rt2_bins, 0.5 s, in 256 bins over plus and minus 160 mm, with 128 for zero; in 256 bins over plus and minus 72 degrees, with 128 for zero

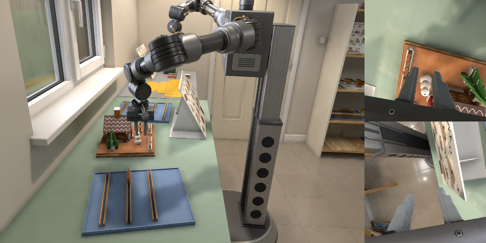R 312 -297 341, -48 24 -84, 87 3 -49, 40. L 480 306 121, 4 -17 -98, 98 22 0, 24. Base. Camera 228 1401 636, 6 -92 -38, -100 -8 3

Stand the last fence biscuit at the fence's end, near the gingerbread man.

0 128 128 128 128 128 128 163 129 221 114 118 126 130 199 128 128 128
